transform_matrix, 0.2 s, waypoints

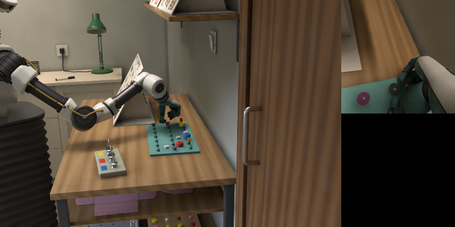R 615 -419 25, 0 1 -100, 96 27 0, 20, tips 17 23 106, 17 71 108, 6 44 74, -10 41 66, -21 39 60. Base. Camera -400 -1724 594, 59 75 -30, 78 -63 -3
matrix: -0.268 0.963 -0.001 0.615 0.963 0.268 0.006 -0.419 0.006 0.000 -1.000 0.025; gripper: 0.020; thumb: 0.017 0.023 0.106; index: 0.017 0.071 0.108; middle: 0.006 0.044 0.074; ring: -0.010 0.041 0.066; little: -0.021 0.039 0.060
base: 0.000 0.000 0.000

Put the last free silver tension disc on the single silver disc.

matrix: -0.268 0.963 0.000 0.615 0.963 0.268 0.005 -0.419 0.005 0.002 -1.000 0.015; middle: 0.006 0.044 0.073; ring: -0.010 0.041 0.065
